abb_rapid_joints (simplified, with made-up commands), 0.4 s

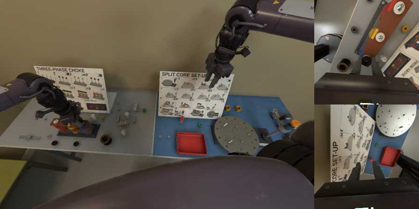R joints 136 61 -133 104 -84 20 36, 455 -355 314, 0 0 -100, -100 0 0, 33. L joints 92 54 -110 88 -72 1 42, 503 324 132, 0 0 -100, 99 13 0, 26. Torso joints 866. Base. Camera 125 -17 706, 55 -14 -82, -24 -97 0
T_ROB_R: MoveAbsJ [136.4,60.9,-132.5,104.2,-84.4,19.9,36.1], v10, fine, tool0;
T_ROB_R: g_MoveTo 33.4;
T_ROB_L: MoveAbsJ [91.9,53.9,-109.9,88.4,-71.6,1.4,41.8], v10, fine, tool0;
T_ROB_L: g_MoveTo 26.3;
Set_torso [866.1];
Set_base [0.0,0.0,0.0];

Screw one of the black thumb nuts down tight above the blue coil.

T_ROB_R: MoveAbsJ [136.0,61.0,-132.6,104.2,-84.1,19.7,36.1], v10, fine, tool0;
T_ROB_L: MoveAbsJ [96.3,52.5,-116.8,88.8,-68.1,4.0,-4.1], v80, fine, tool0;
T_ROB_L: g_MoveTo 11.7;
Set_torso [868.1];
